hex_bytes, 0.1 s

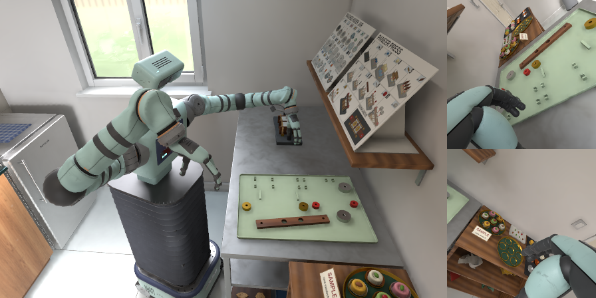R -75 437 512, 0 100 0, 90 0 -44, 81, tips 13 -10 103, 18 89 104, 3 90 105. L 298 724 1115, 0 100 0, -31 0 95, 66, tips 12 0 104, 20 -79 105, 6 -78 105. Base. Camera 874, -2 57 82, 100 4 0

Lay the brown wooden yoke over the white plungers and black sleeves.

7FC7FF8018008008000008008008008008008008008008008866F185080A7FD8312EA800800800800800800800800800800800800
